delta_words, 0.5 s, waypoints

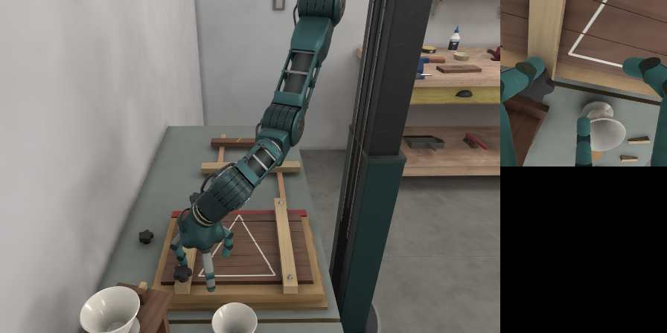R -102 628 609, 2 100 7, 96 0 -27, 94, tips 0 -56 154, 48 28 152, -48 28 152. Base. Camera 739, 0 52 86, 100 1 0

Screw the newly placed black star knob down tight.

R right 3 up 15 near 11 tipnear 1 ccw 2 tipleft 1 close 15t500516497i500500500m500500500 B500500501
